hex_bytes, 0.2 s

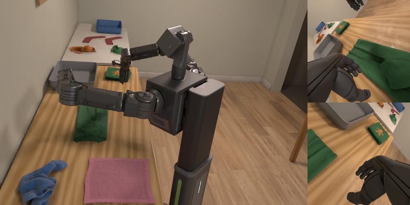R -133 761 1738, 5 97 -25, -20 26 95, 40, tips 13 13 104, 18 66 105, 3 66 105, -10 66 102, -23 68 92. L -362 777 1456, -2 100 -8, -18 -9 -98, 40, tips 13 -13 105, 18 -66 105, 4 -65 105, -10 -66 102, -23 -68 92. Base. Camera 964, 4 46 89, 100 -10 0

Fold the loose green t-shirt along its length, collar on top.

8008008008008008007F580080080080080080080080080080080080080080080080080080080080080081880080080080080080080080080080080080080080080069D983805
